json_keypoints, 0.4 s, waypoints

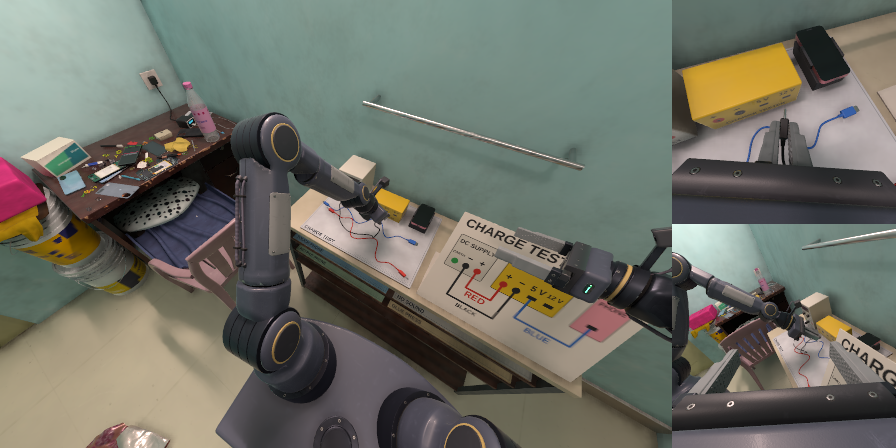R 405 -155 1074, 32 91 -27, 87 -40 -30, 110. L 587 133 805, 54 -33 -78, -52 -85 0, 10. Base. Camera 38 35 1436, 54 29 -79, 47 -88 0
{"right": {"points": [365.8, -264.1, 1106.9, 348.3, -129.4, 1093.6, 461.0, -181.3, 1054.9]}, "left": {"points": [522.5, 172.1, 897.9, 579.7, 120.3, 804.8, 595.3, 145.9, 804.9]}, "base": [0.0, 0.0, 0.000]}

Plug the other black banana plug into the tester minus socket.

{"right": {"points": [365.7, -263.9, 1107.0, 348.2, -129.2, 1093.5, 460.9, -181.2, 1055.0]}, "left": {"points": [517.9, 186.3, 879.3, 591.6, 166.3, 786.2, 594.5, 186.1, 786.4]}, "base": [0.1, 0.0, 0.000]}
